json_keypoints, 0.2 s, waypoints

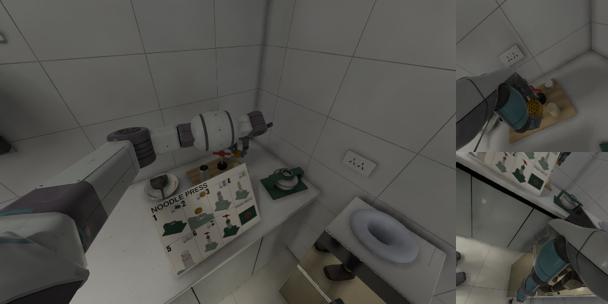R 244 -300 25, -1 -1 -100, 82 58 -1, 119, tips 21 -14 152, 30 130 154, 6 130 154. L 782 191 211, 0 0 -100, -56 -83 0, 41, tips 22 -27 153, 30 -88 155, 5 -87 154. Base. Head 18 38. Camera 109 27 754, 74 25 -62, 31 -95 0
{"right": {"points": [245.1, -298.8, 145.4, 187.6, -339.9, 26.1, 300.9, -259.3, 24.8], "thumb": [21.3, -13.6, 151.9], "index": [29.9, 129.6, 153.6], "middle": [5.8, 130.3, 154.5]}, "left": {"points": [782.5, 190.4, 331.0, 765.3, 165.5, 211.0, 799.2, 215.7, 211.0], "thumb": [21.6, -26.5, 152.9], "index": [30.4, -87.9, 154.8], "middle": [5.3, -87.1, 154.3]}, "base": [0.0, 0.0, 0.000], "head": [0.319, 0.670]}

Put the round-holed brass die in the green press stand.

{"right": {"points": [244.9, -299.0, 145.2, 187.6, -339.8, 25.7, 300.9, -259.3, 24.6], "thumb": [21.2, -13.5, 151.9], "index": [30.0, 129.5, 153.6], "middle": [5.7, 130.2, 154.5]}, "left": {"points": [791.8, 133.4, 331.0, 778.2, 115.0, 211.0, 804.9, 152.4, 211.0], "thumb": [22.4, -36.9, 150.8], "index": [30.1, -80.2, 153.4], "middle": [5.5, -84.3, 153.1]}}
